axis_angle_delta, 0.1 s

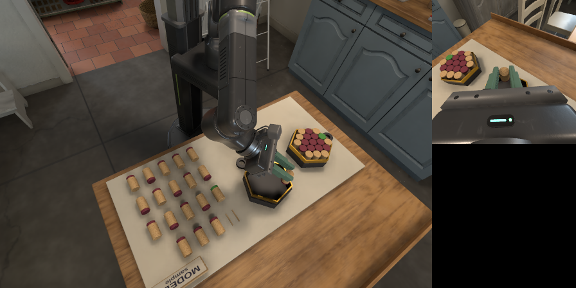R 559 -357 117, 77 32 -55, 38 -92 0, 22. Base. Camera 565 -695 632, -32 45 -83, 77 63 4

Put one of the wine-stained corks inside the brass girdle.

position: 0.3 0.0 -2.1; rotation: 0.40 -0.92 -0.01 2.1; gripper: 0.0
base: 0.0 0.0 0.0
